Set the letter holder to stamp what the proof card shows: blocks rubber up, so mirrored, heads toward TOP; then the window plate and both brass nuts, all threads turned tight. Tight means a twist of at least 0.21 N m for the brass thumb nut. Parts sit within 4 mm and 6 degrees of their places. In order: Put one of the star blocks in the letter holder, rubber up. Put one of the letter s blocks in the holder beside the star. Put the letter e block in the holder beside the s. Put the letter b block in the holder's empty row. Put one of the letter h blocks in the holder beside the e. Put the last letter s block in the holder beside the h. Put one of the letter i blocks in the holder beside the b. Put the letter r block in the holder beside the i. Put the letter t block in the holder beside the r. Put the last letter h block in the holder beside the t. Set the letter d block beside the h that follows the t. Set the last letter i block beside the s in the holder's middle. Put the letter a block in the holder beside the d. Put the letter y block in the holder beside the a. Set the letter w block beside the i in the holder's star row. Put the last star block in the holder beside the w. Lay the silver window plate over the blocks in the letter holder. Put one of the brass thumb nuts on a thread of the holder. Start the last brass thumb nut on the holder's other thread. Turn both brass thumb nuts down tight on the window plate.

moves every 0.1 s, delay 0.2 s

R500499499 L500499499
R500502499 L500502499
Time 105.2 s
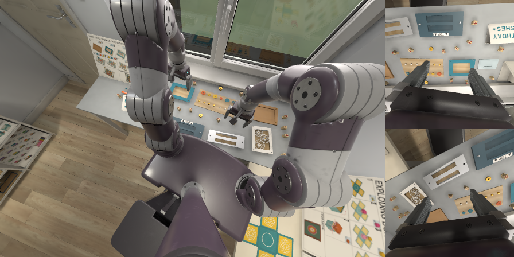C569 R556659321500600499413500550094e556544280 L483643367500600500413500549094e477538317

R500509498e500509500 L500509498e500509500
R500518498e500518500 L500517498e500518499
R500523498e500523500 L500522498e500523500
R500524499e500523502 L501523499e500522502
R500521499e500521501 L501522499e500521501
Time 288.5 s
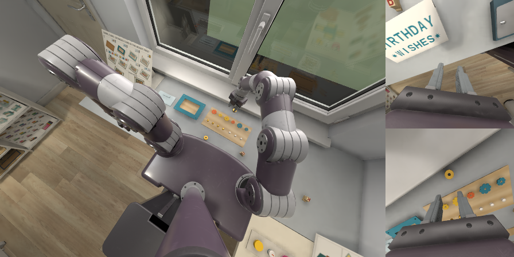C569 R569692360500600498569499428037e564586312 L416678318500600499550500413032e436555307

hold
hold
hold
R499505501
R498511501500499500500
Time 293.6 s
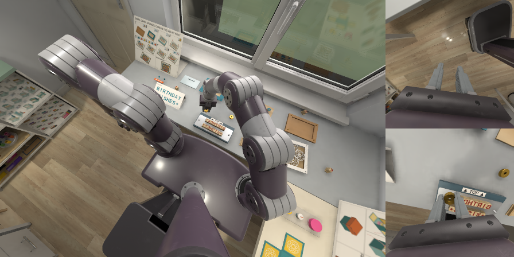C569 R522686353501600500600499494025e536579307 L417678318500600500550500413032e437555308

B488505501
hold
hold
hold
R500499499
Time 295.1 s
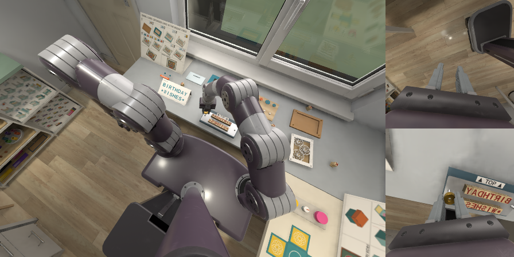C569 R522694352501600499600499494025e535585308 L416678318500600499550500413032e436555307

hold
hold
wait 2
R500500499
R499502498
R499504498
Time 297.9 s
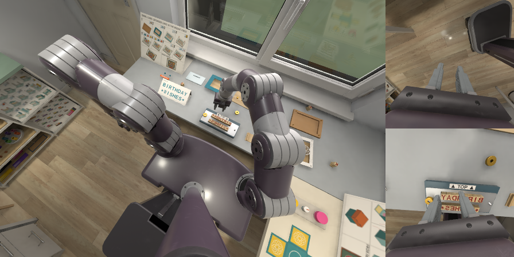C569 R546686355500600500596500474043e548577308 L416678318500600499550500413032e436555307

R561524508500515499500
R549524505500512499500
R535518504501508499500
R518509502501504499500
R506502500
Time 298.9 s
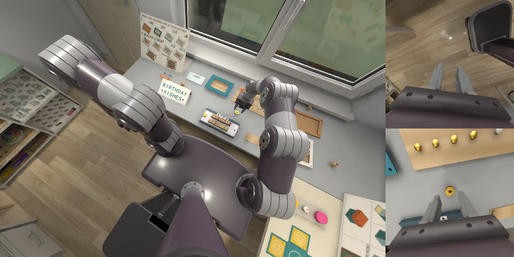C569 R579699360501600500586499448043e570591312 L416678319500600499550500413032e436555307

R501519499 L548508542500499500500
R501511500 L551508545501499500500
R500506499 L553509544501499499504
L556508540501499499500
R500500499501500500460 L560507536501499499500
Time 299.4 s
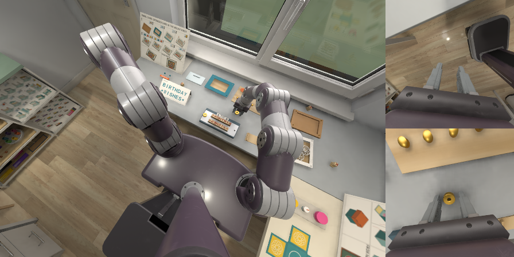C569 R579709359500600499585499447043e570600313 L439682339499600499552499414041e448558322

R501499499501500500460 L565505526502499499500
R501496498500500500471 L568504516502498499500
R500481498 L570502504
R499464498 L571501496501499498503
R498451493 L571503492500499498500
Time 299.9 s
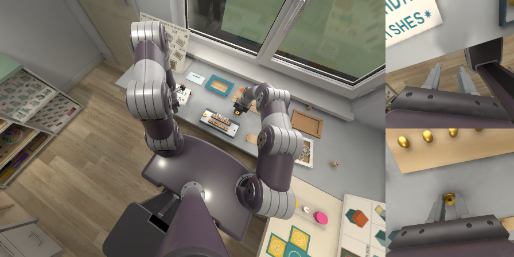C569 R579708359501600500585499447026e570600313 L472686354498600499554500416041e471562334

R496448484500499500500 L570507491500499498500
R490463463 L567514491500499498500
R485483444499498501500 L563520491500499499500
R483505437 L550519493500499499500
R484520440498498500500 L536514495
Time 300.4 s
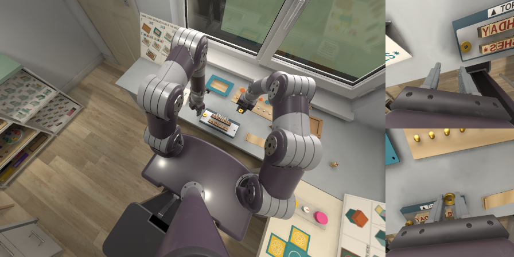C569 R576687349501600501586500448026e568577306 L508691352498600499555500417044e497566333

R487524452 L519508496
R491520467
R495511483 L501500499
R498503494
R500500498
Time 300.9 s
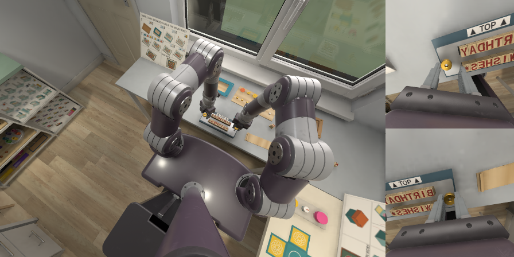C569 R570696325501600500587499450025e565573301 L521696350499600499556500417044e508573332

hold
R500499499
hold
R499499499
R499499499 L500499499
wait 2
R499500499
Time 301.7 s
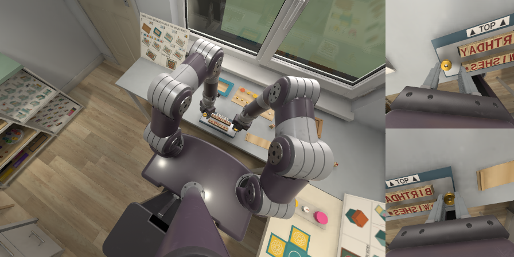C569 R569697324501600499587499450025e565573301 L521696350500600499556500417044e508573332

R499502499
R499504500
R500505500 L500499499
R500505500
R500505499
R499505499
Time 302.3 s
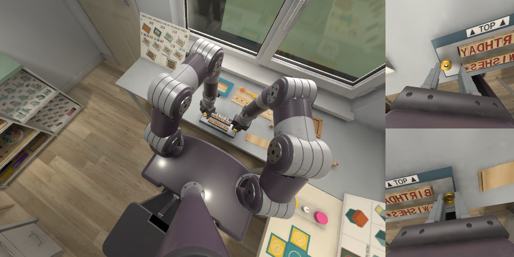C569 R569699324501600499587499450025e565575302 L521696350500600499556500417044e508573332

R500504499
R500504499
R500504499
hold
hold
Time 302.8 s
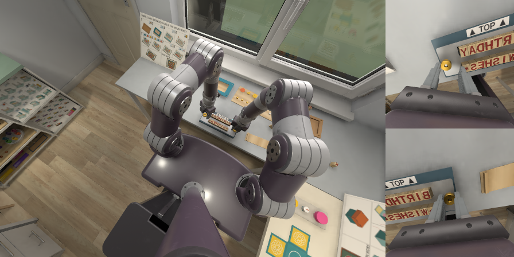C569 R569702324501600500587499450025e565578303 L521696350500600499556500417044e508573332

L500499499
hold
L499500501500499500500
L498502505501498500500
L497503507501498500500
L498503504
L500504501
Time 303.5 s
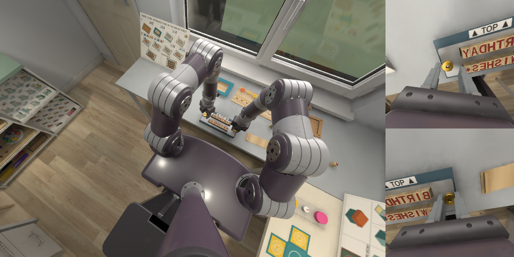C569 R569702324501600500587499450025e565578303 L521697352500600500557500418044e508574333

L500507499
L500508499500500500492
L500506499
L500503499
hold
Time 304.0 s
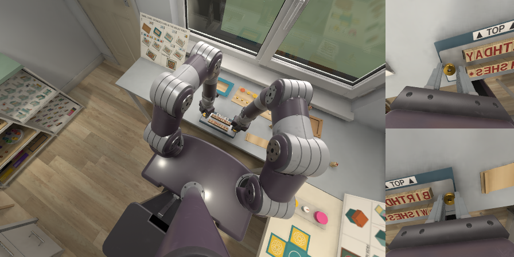C569 R569702324501600500587499450025e565578303 L521701352500600500558500418036e509577335

hold
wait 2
R500501499500517500507 L500499500500517499486
R500501499501536501500 L499499500500536499500
R500500499501549500500 L499499499500549500500
R500500499500556500500 L500499499500556500500
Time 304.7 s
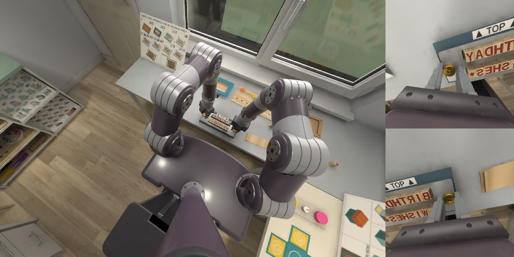C569 R569702324501600500582499442025e565578303 L521701353500600500550500413026e509578335

R500500499500559500500 L500499499500559500500
R500500499500560501500 L500499500499560499500
R500500499500561501500 L500499500499560499500
R500500499500560500500 L500499500500560500500
R500500499500560500500 L500499500500559500500
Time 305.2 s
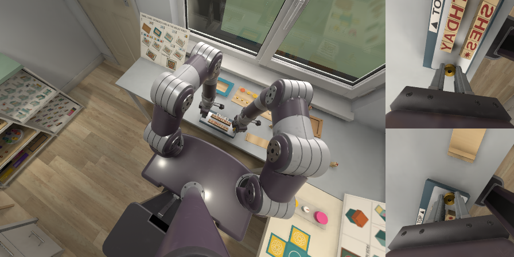C569 R569702324500600500494500400026e566578303 L520701352500600500452500412026e509577335

R500500499500560500500 L500499500500559500500
R500500499501560500500 L500499500500560500500
R500500499501559500500e500501501 L500499500500560499500e498501498
R500500499500560500500 L500499500500560499500
R500500499500560501500 L500499500500560500500
